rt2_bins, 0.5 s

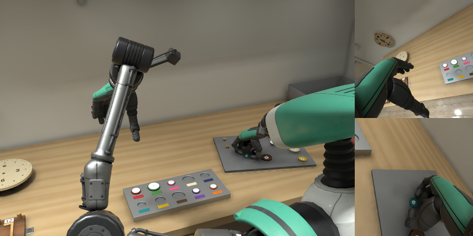R 583 -236 846, 1 1 -100, 96 29 1, 17, tips 17 24 106, 17 69 107, 6 43 74, -10 40 66, -22 39 59. L 467 285 1185, 0 0 -100, -100 0 0, 96, tips 15 12 123, 21 -106 124, 4 -106 125, -13 -107 122, -28 -104 102. Base. Camera -242 613 1578, 75 -50 -44, -57 -82 -3

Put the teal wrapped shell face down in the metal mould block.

0 128 128 128 128 128 128 223 129 130 128 128 126 128 128 128 124 128 129 125 128 129 125 128 128 128 128 128 128 0 128 128 128 128 128 128 128 128 128 128 128 128 128 128 128 128 128 128
